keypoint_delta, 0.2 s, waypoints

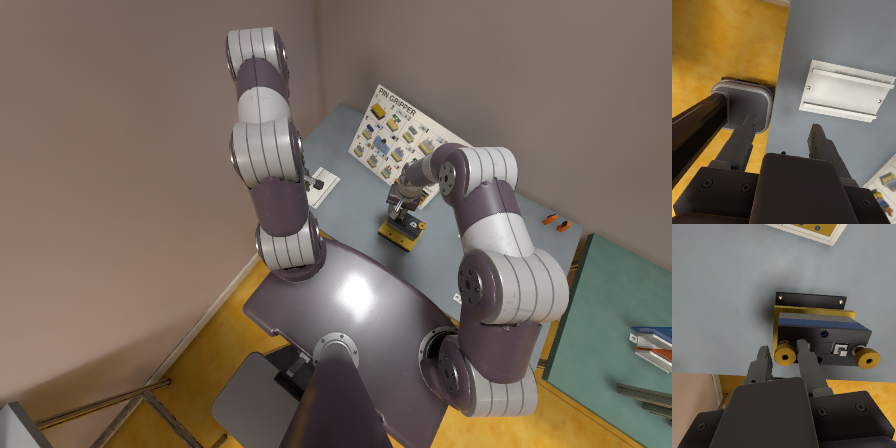R 212 769 368, 0 100 1, 94 0 -35, 34. L -130 764 426, 0 100 1, 57 -1 82, 66. Base. Camera 913, 0 92 38, 100 0 0

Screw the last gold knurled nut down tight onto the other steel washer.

R501500500496501475503501524 L500500500500500500500500500 B500500500
